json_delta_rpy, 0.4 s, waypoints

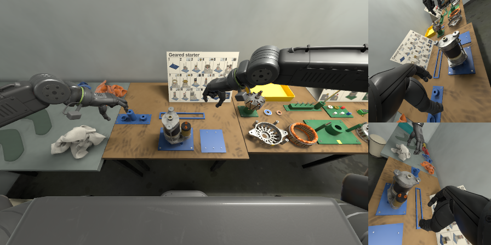R 451 -106 278, 0 1 -100, 58 82 0, 22, tips 13 15 104, 13 63 105, 6 36 62, -8 33 55, -18 32 50. L 433 273 229, 0 1 -100, -64 77 0, 60, tips 13 -3 104, 20 -75 106, 6 -76 105, -8 -34 56, -18 -32 50. Base. Head 0 56. Camera 124 1 626, 56 0 -83, 0 -100 0

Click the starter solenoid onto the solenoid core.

{"done": true}
